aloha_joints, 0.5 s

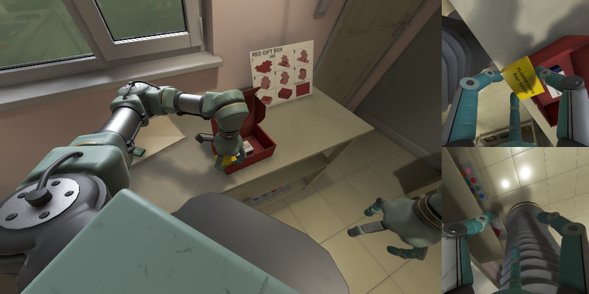R joints 112 61 -124 135 -118 86 44, 350 -281 129, 0 0 -100, -100 -5 0, 85, tips 0 -51 147, 44 25 146, -43 25 146. L joints 73 41 -78 128 -142 123 95, 380 160 113, 0 0 -100, 61 79 0, 54, tips 0 45 147, 26 -16 146, -25 -16 146. Torso joints 367. Base. Head 27 52. Camera 92 34 595, 55 29 -79, 46 -89 0
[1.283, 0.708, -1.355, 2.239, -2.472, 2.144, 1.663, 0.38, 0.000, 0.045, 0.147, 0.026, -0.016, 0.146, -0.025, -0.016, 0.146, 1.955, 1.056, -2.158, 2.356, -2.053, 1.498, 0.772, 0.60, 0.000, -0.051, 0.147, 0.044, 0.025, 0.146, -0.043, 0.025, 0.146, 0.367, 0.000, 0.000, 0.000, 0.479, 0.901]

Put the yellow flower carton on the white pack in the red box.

[1.342, 0.526, -1.393, 1.751, -2.445, 2.045, 1.440, 0.28, 0.000, 0.036, 0.146, 0.026, -0.011, 0.146, -0.025, -0.011, 0.146, 1.956, 1.057, -2.157, 2.359, -2.054, 1.498, 0.774, 0.60, 0.000, -0.051, 0.147, 0.044, 0.025, 0.146, -0.044, 0.026, 0.147, 0.367, 0.000, 0.000, 0.000, 0.479, 0.901]
